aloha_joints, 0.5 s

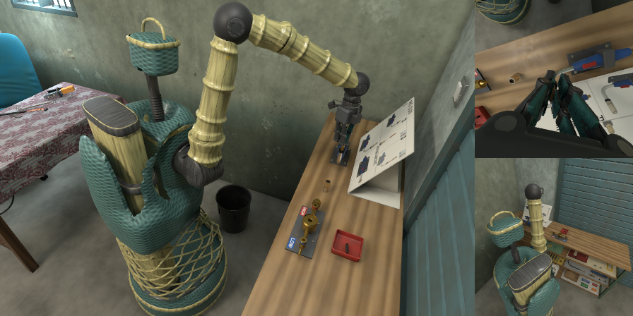R joints 170 3 -37 111 4 -59 -115, 526 -540 175, 0 0 -100, 97 -25 0, 9. Torso joints 416. Base. Camera -457 -903 856, 56 53 -63, 69 -72 0
[2.969, 0.052, -0.646, 1.936, 0.078, -1.035, -2.006, 0.08, 0.416, 0.000, 0.000, 0.000]

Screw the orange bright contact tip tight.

[2.869, -0.044, -0.753, 1.917, 0.257, -1.067, -1.650, 0.00, 0.416, 0.000, 0.000, 0.000]
